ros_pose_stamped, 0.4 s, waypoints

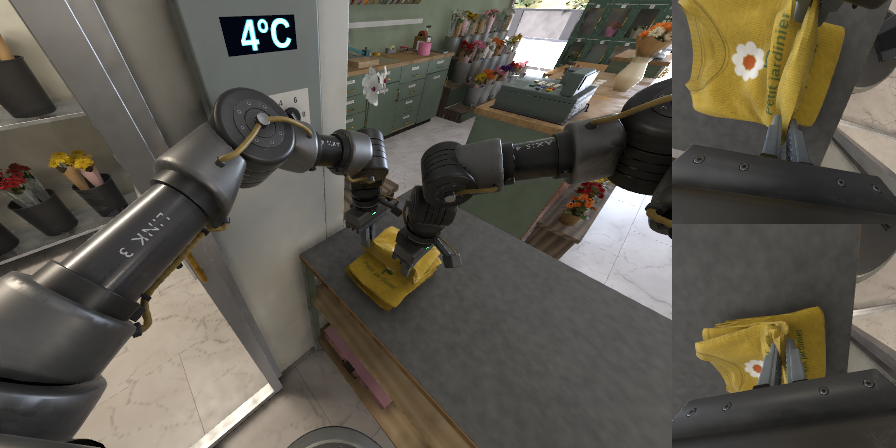R 512 -135 908, 4 1 -100, -75 66 -2, 8. L 597 -38 907, -9 -13 -99, -75 67 -2, 8. Base. Camera 133 8 1400, 73 7 -68, 10 -100 0
right_pose: {position: {x: 0.5119, y: -0.1346, z: 0.9078}, orientation: {x: -0.410, y: 0.912, z: -0.003, w: 0.019}}
right_gripper: {position: 0.0083}
left_pose: {position: {x: 0.5965, y: -0.0378, z: 0.9071}, orientation: {x: 0.406, y: -0.910, z: 0.042, w: 0.068}}
left_gripper: {position: 0.0077}
base: {forward: 0.0000, left: 0.0000, turn_left: 0.000}

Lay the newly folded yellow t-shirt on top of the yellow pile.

right_pose: {position: {x: 0.5001, y: -0.1248, z: 0.8903}, orientation: {x: -0.409, y: 0.912, z: 0.024, w: 0.009}}
right_gripper: {position: 0.0065}
left_pose: {position: {x: 0.5849, y: -0.0279, z: 0.8890}, orientation: {x: 0.409, y: -0.909, z: 0.014, w: 0.080}}
left_gripper: {position: 0.0068}
